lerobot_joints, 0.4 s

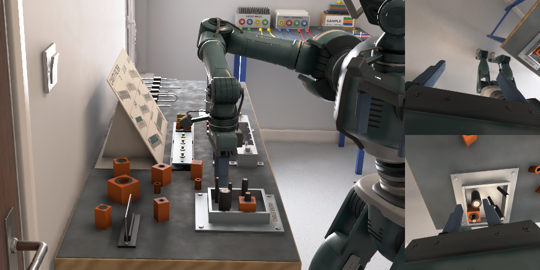R joints 102 33 -107 112 -84 77 -91, 401 -104 117, 0 0 -100, -21 -98 0, 43. L joints 6 121 27 123 -47 97 -139, 283 305 346, 0 0 -100, 0 -100 0, 110. Torso joints 412. Base. Camera 931 1109 696, -35 -87 -34, -93 36 3
{"right_j1.pos": 102.4, "right_j2.pos": 33.3, "right_j3.pos": -106.7, "right_j4.pos": 112.1, "right_j5.pos": -83.7, "right_j6.pos": 77.3, "right_j7.pos": -91.3, "right_grip.pos": 39, "left_j1.pos": 5.6, "left_j2.pos": 120.8, "left_j3.pos": 26.5, "left_j4.pos": 122.8, "left_j5.pos": -46.6, "left_j6.pos": 96.8, "left_j7.pos": -138.5, "left_grip.pos": 100, "t1.pos": 412.1, "forward.pos": 0.0, "left.pos": 0.0, "turn_left.pos": 0.0}

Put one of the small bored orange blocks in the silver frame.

{"right_j1.pos": 99.5, "right_j2.pos": 32.5, "right_j3.pos": -106.2, "right_j4.pos": 92.7, "right_j5.pos": -82.2, "right_j6.pos": 79.0, "right_j7.pos": -121.5, "right_grip.pos": 41, "left_j1.pos": 5.5, "left_j2.pos": 120.5, "left_j3.pos": 26.3, "left_j4.pos": 123.2, "left_j5.pos": -47.0, "left_j6.pos": 96.5, "left_j7.pos": -138.4, "left_grip.pos": 100, "t1.pos": 415.3, "forward.pos": 0.0, "left.pos": 0.0, "turn_left.pos": 0.0}
